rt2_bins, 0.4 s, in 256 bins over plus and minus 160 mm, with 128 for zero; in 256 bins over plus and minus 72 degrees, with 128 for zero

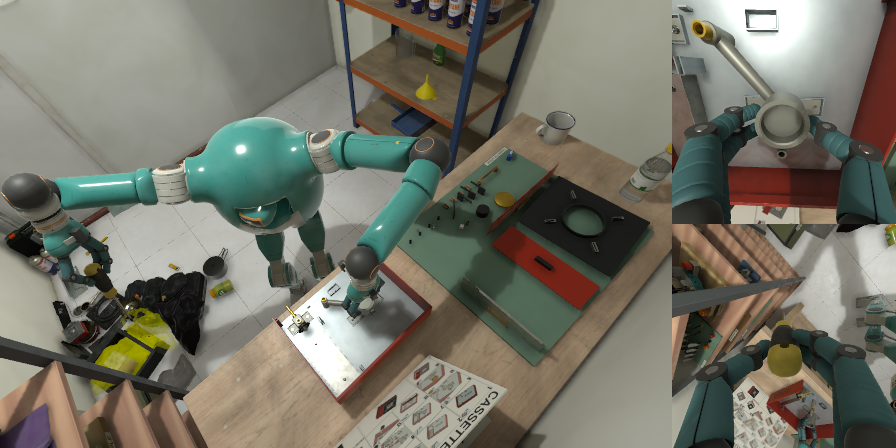R 362 -371 298, 34 -2 -94, -91 23 -34, 22, tips 0 -21 144, 12 17 146, -12 20 146. L 484 240 74, -2 -4 -100, -49 87 -3, 47, tips 0 32 145, 12 -32 147, -12 -32 146. Base. Camera 820 223 972, -56 -1 -83, 17 98 -13

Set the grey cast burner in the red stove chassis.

0 128 128 128 128 128 128 240 128 128 128 128 128 128 128 128 128 128 128 128 128 128 128 127 128 164 140 128 95 136 128 96 135 128 128 128
